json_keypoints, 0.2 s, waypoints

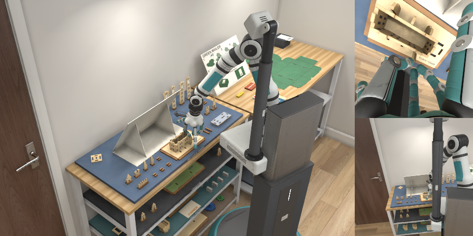R 365 245 111, 11 3 -99, -14 -99 -5, 12, tips 0 -14 146, 111 -36 131, 8 12 146, -8 12 147, -112 -36 129. Base. Camera -1073 1237 1461, 69 -43 -58, -54 -84 -1
{"arm": {"points": [351.3, 240.7, 229.8, 367.0, 260.4, 111.4, 362.6, 228.8, 109.9], "thumb": [0.0, -13.6, 146.3], "index": [110.7, -36.2, 131.1], "middle": [8.2, 11.6, 146.4], "ring": [-8.1, 11.6, 146.6], "little": [-112.5, -36.2, 129.5]}, "base": [0.0, 0.0, 0.000]}

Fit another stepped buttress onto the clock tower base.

{"arm": {"points": [351.0, 240.3, 229.9, 367.3, 260.8, 111.7, 362.6, 228.9, 109.9], "thumb": [0.0, -13.1, 147.0], "index": [112.6, -36.9, 129.2], "middle": [8.1, 11.6, 146.4], "ring": [-7.9, 11.5, 146.6], "little": [-112.6, -36.0, 129.5]}}
